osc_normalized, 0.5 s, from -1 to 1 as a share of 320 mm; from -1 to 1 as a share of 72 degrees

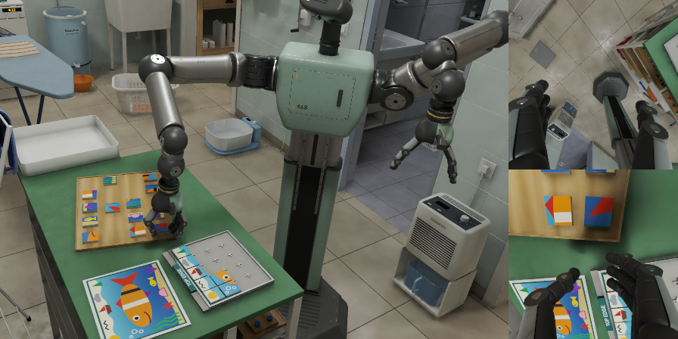R 529 -394 74, 2 -10 -99, -58 81 -10, 40, tips 0 -30 145, 23 27 147, 0 28 147, -23 28 147. L 453 305 382, 0 0 -100, 0 -100 0, 126, tips 0 76 145, 23 -74 147, 0 -74 147, -23 -74 147. Base. Camera 1637 46 1003, -85 -14 -51, -20 98 7

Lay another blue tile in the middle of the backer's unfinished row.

[-0.122, -0.277, -0.062, 0.002, -0.028, -0.054, 0.37, 0.000, 0.000, 0.000, 0.000, 0.000, 0.000, 0.000, 0.000, 0.000, 0.000, 0.000, 0.000, -0.001, -0.002, 0.001, 0.000, 0.000, 0.000, -1.00, 0.000, 0.000, 0.000, 0.000, 0.000, 0.000, 0.000, 0.000, 0.000, 0.000, 0.000, 0.000, 0.000, 0.000, 0.000]
